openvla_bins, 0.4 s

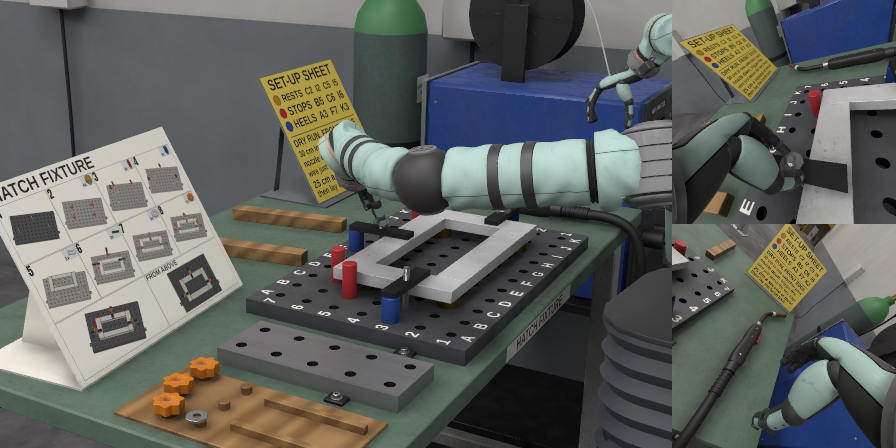R 543 -206 2006, 0 95 32, -74 -21 64, 64, tips 13 1 104, 18 78 105, 3 77 105. L 78 -10 1789, 40 84 36, 20 31 -93, 13, tips 12 -22 104, 12 -56 105, 6 -38 53. Base. Camera 623, 0 -95 -32

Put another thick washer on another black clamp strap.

128 128 128 128 128 128 202 128 128 128 128 128 128 128 128 128 128 130 129 128 128 128 0 128 137 130 127 121 130 128 128 128 128 128 128
